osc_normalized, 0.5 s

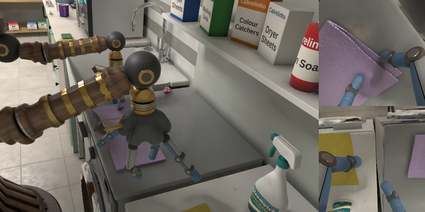R 521 -514 1001, 8 0 -100, 74 67 6, 61, tips 0 -41 179, 145 0 158, 0 40 179, -144 0 159. L 592 24 871, 0 -9 -100, -1 100 -9, 53, tips 0 36 178, 146 0 158, 0 -37 179, -146 0 158. Camera 290 -1056 1540, 37 78 -51, 92 -38 8

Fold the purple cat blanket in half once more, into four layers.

[0.003, 0.000, -0.002, 0.000, 0.000, 0.001, 0.38, 0.000, 0.000, 0.000, 0.000, 0.000, 0.000, 0.000, 0.000, 0.000, 0.000, 0.000, 0.000, -0.002, -0.025, -0.005, -0.023, 0.000, 0.002, 0.59, 0.000, -0.031, 0.004, 0.000, 0.000, 0.000, -0.002, 0.036, 0.006, 0.000, 0.000, 0.000]
